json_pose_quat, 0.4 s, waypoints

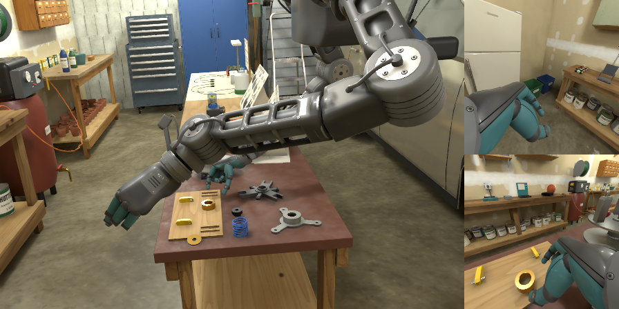R 318 -261 67, 40 40 -82, 70 -71 0, 40, tips 15 9 125, 15 85 126, 7 43 75, -10 40 66. L 510 396 325, 57 -35 -74, -52 -85 0, 11, tips 15 -28 124, 15 -65 126, 6 -43 74, -10 -41 66. Base. Camera 322 1141 704, -5 -94 -34, -100 7 -6
{"right": {"position": [0.318, -0.261, 0.067], "rotation": [0.112, -0.885, -0.361, -0.274], "gripper": 0.040, "thumb": [0.015, 0.009, 0.125], "index": [0.015, 0.085, 0.126], "middle": [0.007, 0.043, 0.075], "ring": [-0.010, 0.040, 0.066]}, "left": {"position": [0.510, 0.396, 0.325], "rotation": [0.096, 0.898, -0.255, 0.345], "gripper": 0.011, "thumb": [0.015, -0.028, 0.124], "index": [0.015, -0.065, 0.126], "middle": [0.006, -0.043, 0.074], "ring": [-0.010, -0.041, 0.066]}, "base": [0.000, 0.000, 0.000]}

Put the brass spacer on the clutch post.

{"right": {"position": [0.348, -0.235, 0.026], "rotation": [0.111, -0.886, -0.361, -0.268], "gripper": 0.041, "index": [0.015, 0.086, 0.126], "middle": [0.007, 0.043, 0.074]}, "left": {"gripper": 0.010, "index": [0.016, -0.066, 0.126]}}
